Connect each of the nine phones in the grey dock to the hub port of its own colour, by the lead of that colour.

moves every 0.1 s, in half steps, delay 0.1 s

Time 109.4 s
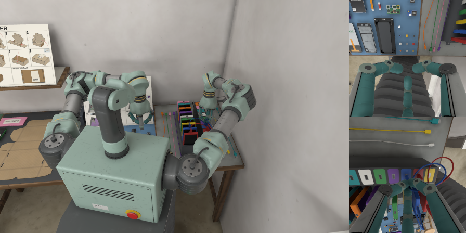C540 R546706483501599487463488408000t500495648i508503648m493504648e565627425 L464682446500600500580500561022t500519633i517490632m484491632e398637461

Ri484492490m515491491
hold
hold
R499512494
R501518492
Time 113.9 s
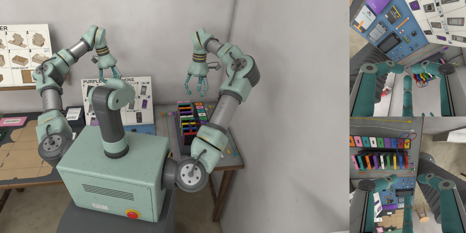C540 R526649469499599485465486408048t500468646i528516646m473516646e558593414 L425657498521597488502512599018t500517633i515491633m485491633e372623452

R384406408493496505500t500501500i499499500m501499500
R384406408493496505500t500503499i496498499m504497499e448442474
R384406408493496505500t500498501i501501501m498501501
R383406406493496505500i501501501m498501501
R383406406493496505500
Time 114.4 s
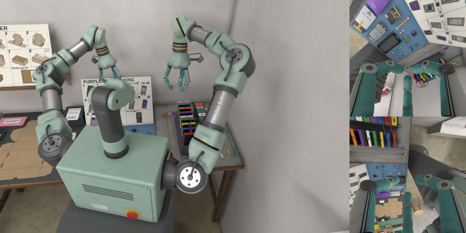C540 R503631452497598481468481407041t500471646i524514646m476514646e550581408 L425657498521597488502512599018t500517633i515491633m485491633e372623452

R383406406493496507500
R386408410493496507500
R397416416
R412428426495496505500
R439448445
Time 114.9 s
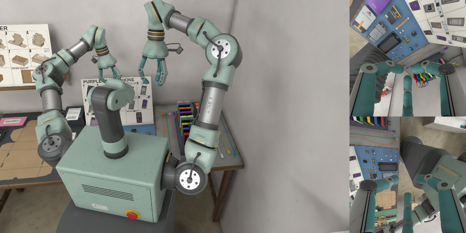C540 R481614435494597477471476407044t500470647i526515646m474515647e537572403 L425657498521597488502512599018t500517633i515491633m485491633e372623452

R464468466
hold
hold
hold
R501498496
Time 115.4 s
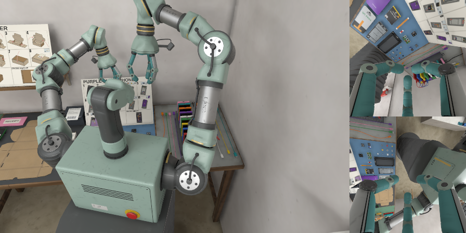C540 R474608430494597475472474407044t500470647i526515646m474515647e531568401 L425657498521597488502512599018t500517633i515491633m485491633e372623452

hold
hold
hold
hold
R505500495 L505496495
hold
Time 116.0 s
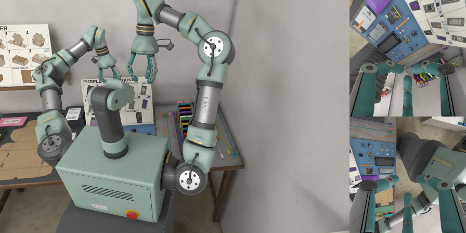C540 R474608430494597475472474407044t500470647i526515646m474515647e531568401 L425657498521597488502512599018t500517633i515491633m485491633e372623452

hold
hold
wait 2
B500500495
B500499485
B499498473
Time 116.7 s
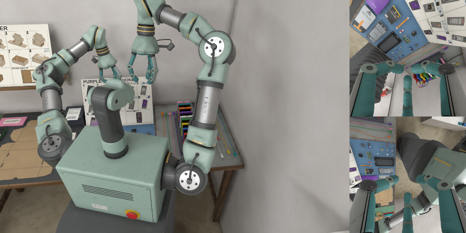C540 R475609430493597475472474408044t500470647i526515646m474515647e532569401 L426657498521597487502512599018t500517633i515491633m485491633e373623452

B499497463
B499496453
B499495444
B498494436
B498494429
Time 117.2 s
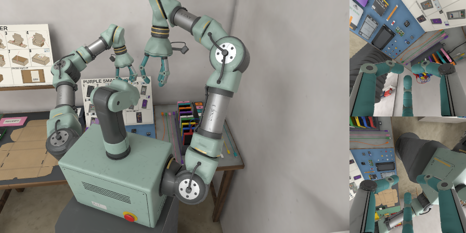C540 R487609426490597476459474412044t500470647i526515646m474515647e540569389 L448657500519597485516512598018t500517633i515491633m485491633e389623463

B498494424
B497494419
B497493417
B497493415
B498493416
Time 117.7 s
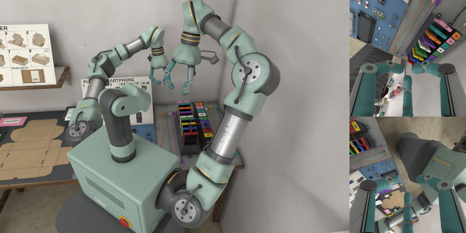C540 R509609414484597480437474427044t500470647i526515646m474515647e550568364 L492657496514597480542512590018t500517633i515491633m485491633e425623476

B498493418
B498493422
B498494426
B498495432
B498495440
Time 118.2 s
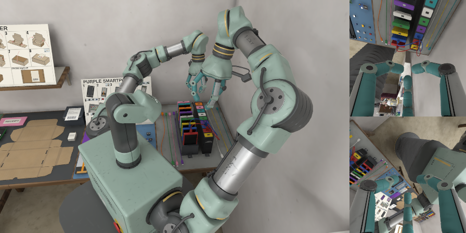C540 R529609395479597485419474448044t500470647i526515646m474515647e553569336 L535657479508597477566513574018t500517633i515491633m485491633e465623479

B498495449
B499496459
B499498469
B499499480
B500499491
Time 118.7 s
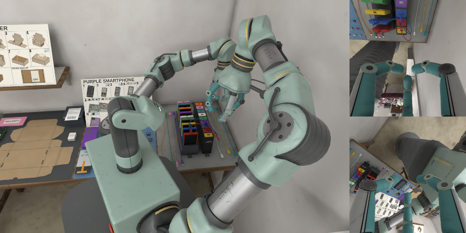C540 R537608381477597489411474462044t500470647i526515646m474515647e551568319 L558657463504597476578512562018t500517633i515491633m485491633e489623475

hold
L498498498
hold
hold
hold
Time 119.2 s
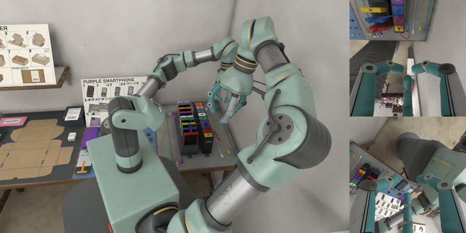C540 R538609381477597489410474464044t500470647i526515646m474515647e551569318 L560657462503597476578512561018t500517633i515491633m485491633e491623474

L511508491
L529522486
L560548478500502500500
L587572471500504500500
L598598465
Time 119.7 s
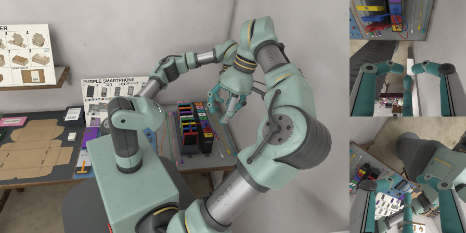C540 R537608380477597490410474464044t500470647i526515646m474515647e551569318 L563660460503597476579512561018t500517633i515491633m485491633e494625473

L596616466502504500500
L571636473
L542650483502502498500
L517662490
L503668496
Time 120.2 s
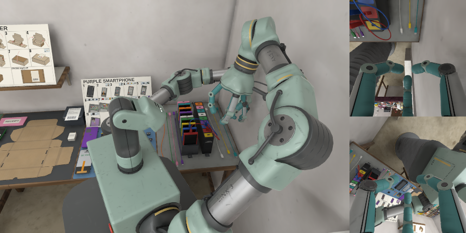C540 R538609380477597490410474464044t500470647i526515646m474515647e551568318 L580683455502597476580513559018t500517633i515491633m485491633e509637465

L498672496
L498674498
L500670496
L500662496e512600466
L498630496e512582466
